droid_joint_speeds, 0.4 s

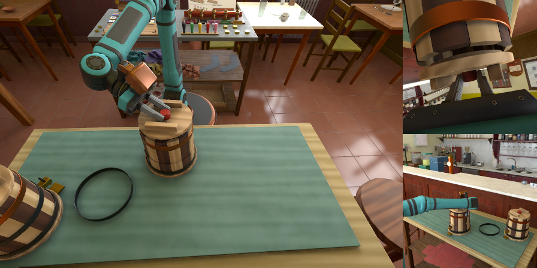R joints -4 -3 105 67 80 -99, 626 245 248, 2 91 -42, -100 2 -1, 32. Base. Camera 1002 485 661, -62 -18 -76, -32 95 3

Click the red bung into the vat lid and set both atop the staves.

[0.01, 0.00, 0.03, 0.03, 0.00, -0.04, 0.99, 0.000, 0.000, 0.000]
